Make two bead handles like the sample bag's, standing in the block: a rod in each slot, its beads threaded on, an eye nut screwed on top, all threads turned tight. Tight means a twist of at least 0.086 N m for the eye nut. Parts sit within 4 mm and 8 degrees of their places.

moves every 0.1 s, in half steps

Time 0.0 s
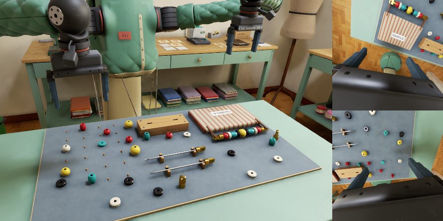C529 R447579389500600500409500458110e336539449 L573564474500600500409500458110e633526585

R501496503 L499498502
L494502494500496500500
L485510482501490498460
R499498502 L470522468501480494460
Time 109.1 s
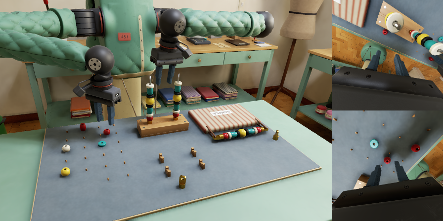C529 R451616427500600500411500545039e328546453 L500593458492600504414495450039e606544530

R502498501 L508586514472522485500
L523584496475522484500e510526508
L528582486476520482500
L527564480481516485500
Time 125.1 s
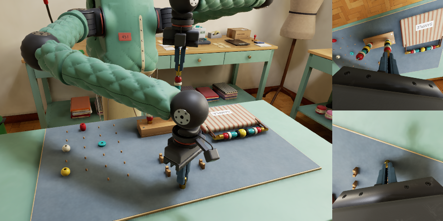C529 R513624367500600500435500424004e406555435 L512572442500600500599500485004e600513534

hold
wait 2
L501502503500500500504
L501504503500508500500
L501504503500544500500
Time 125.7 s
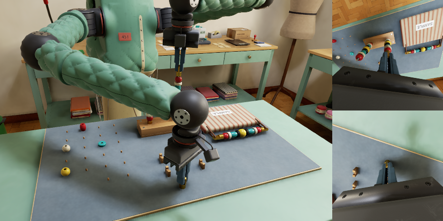C529 R513624367500600500435500424004e406555435 L512572442500600500598500482004e600514533

L499502502500584500500e501534485
L501502503500608500500
L501502503500612500500
L501502503500614500500e502538488
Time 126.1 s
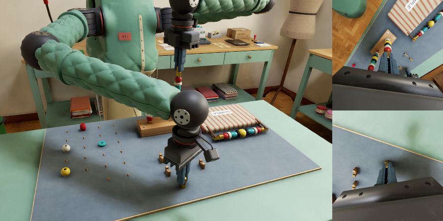C529 R513624367500600500435500424004e406555435 L512572442500600500564500423004e601519532

L499502502500612500500
L499502502500610500500
L501502503500610500500
L501502503500610500500e500534488
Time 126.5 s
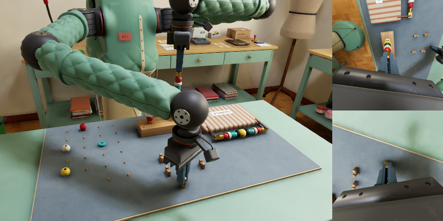C529 R513624367500600500435500424004e406555435 L512572442500600500488500401004e602525531

L500502504500610500500
L498502504500612500500
L499502502500610500500e498532487
L499502502500612500500
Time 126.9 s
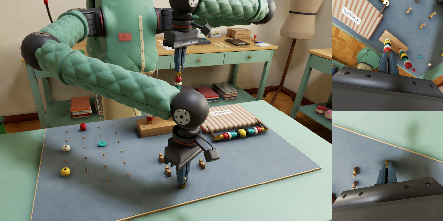C529 R513624367500600500435500424004e406555435 L512572442500600500420500440004e602529530

L501502503500612500500
L501502503500612500500
L501502503500612500500e495526488
L499502502500610500500
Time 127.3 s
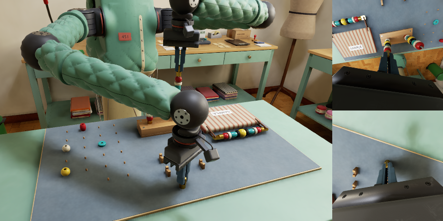C529 R513624367500600500435500424004e406555435 L512572442500600500402500518004e602533529

L499502502500604500523
L501502503500568500500
L501502503500528500500
hold
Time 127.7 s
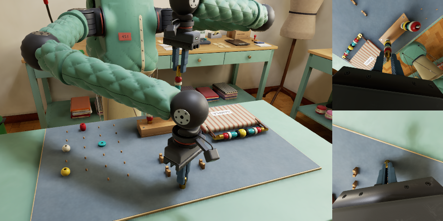C529 R513624367500600500435500424004e406555435 L513573442500600500423500563027e602536528

L498496504
hold
hold
hold
hold
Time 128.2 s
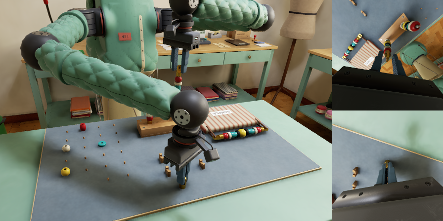C529 R513624367500600500435500424004e406555435 L512573442500600500423500564027e602536528

L501496503500454500500
L501496503500408500500e495490497
L499496502500392500500
L499496502498386499500
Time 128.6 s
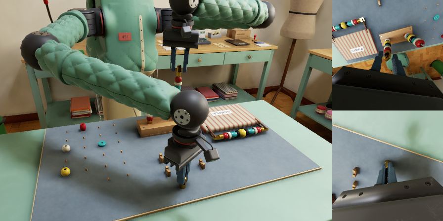C529 R513624367500600500435500424004e406555435 L512573442500600500400500505027e602533529

L499496502500386500500e495488497
L501494503500388500500
L501496503500388500500
L499496502500390500500
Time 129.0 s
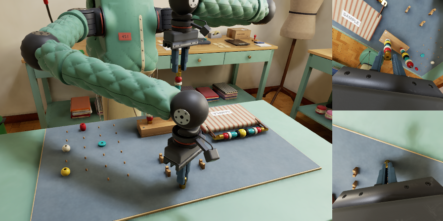C529 R513624367500600500435500424004e406555435 L512573442500600500429500429027e602529530

L499494502500388500500e494484499
L499496502500388500500
L501496503498386499500
L501498503498388499500e494486499
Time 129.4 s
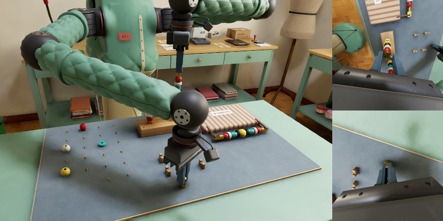C529 R513624367500600500435500424004e406555435 L512572442501600500505500400027e601524531

L501498503499388502500
L499496502499388502500
L501496503500386500500e490482497
L499496502500388500500
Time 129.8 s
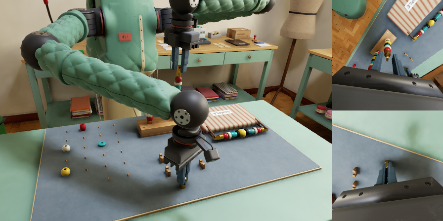C529 R513624367500600500435500424004e406555435 L513572442500600500577500437027e601518532

L498496504500390500500
L498498504500388500500e489480499
L501498503498388499500
L501496503500386500500
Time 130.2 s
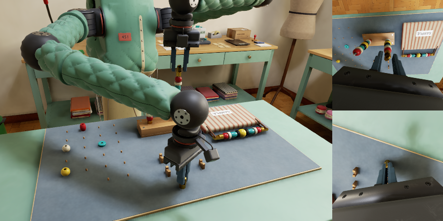C529 R513624367500600500435500424004e406555435 L512572442500600500599500514027e599512534

L499496502500388500500e486476497
L501498503500386500500
L499496502500386500500
L501498503500386500500
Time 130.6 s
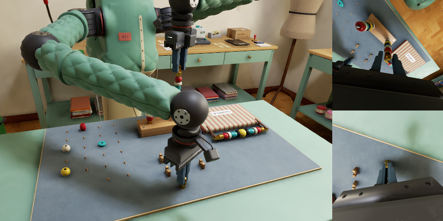C529 R513624367500600500435500424004e406555435 L512572442500600500556500583027e597505535

L501496503500386500500e480470498
L501496503500388500500
L499494502500386500500
L499498502500394500473
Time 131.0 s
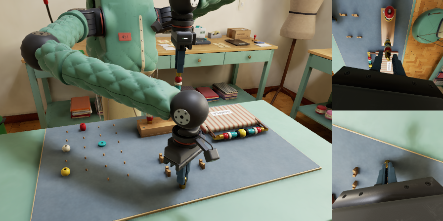C529 R513624367500600500435500424004e406555435 L512572442500600500487500599027e594496537

L501498503500432500500
L501496503500472500500
hold
hold
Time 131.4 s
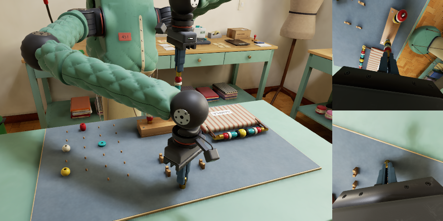C529 R513624367500600500435500424004e406555435 L512572442500600500457500590004e592493538

hold
hold
L500496504500546500504
L501496503500592500500e512544482
L501498503500614500500
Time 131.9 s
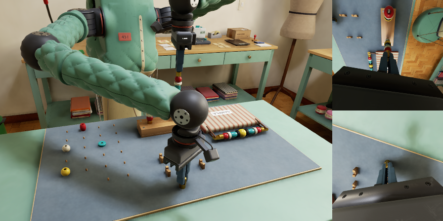C529 R513624367500600500435500424004e406555435 L512572442500600500499500600004e594497537

L501498503500614500500
L499498502500612500500
L499498502500610500500e510544482
L500498504500614500500
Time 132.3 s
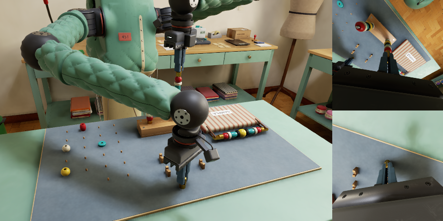C529 R513624367500600500435500424004e406555435 L512572442500600500573500568004e597505535

L500496504499612502500
L501496503500614500500
L499498502500612500500e503542481
L499498502500612500500
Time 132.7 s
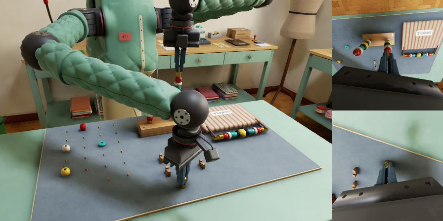C529 R513624367500600500435500424004e406555435 L512572442500600500600500491004e599512533

L498496504500614500500
L501498503500612500500e501540485
L501498503500614500500
L501498503500614500500
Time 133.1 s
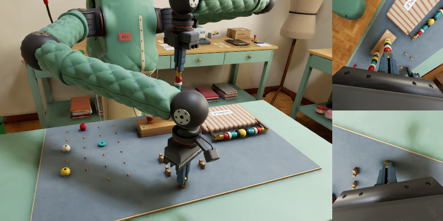C529 R513624367500600500435500424004e406555435 L512572442500600500560500420004e601519532

L498496504500614500500e498536483
L499496502500610500500
L501498503500612500500
L501498503500612500500e500532488
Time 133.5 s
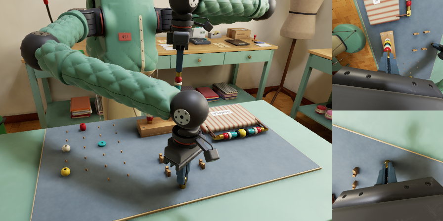C529 R513624367500600500435500424004e406555435 L512572442500600500482500402004e602525531

L501496503500612500500
L498496504500614500500
L499498502500610500500
L499498502500612500500e497526489
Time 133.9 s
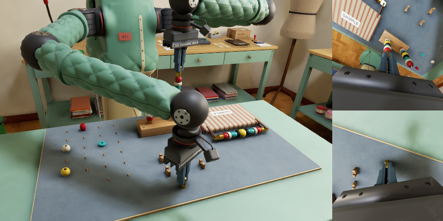C529 R513624367500600500435500424004e406555435 L512572442500600500421500438004e602530530

L501496503500614500500
L500496504500614500500
L501498503500614500500
L499498502500614500500
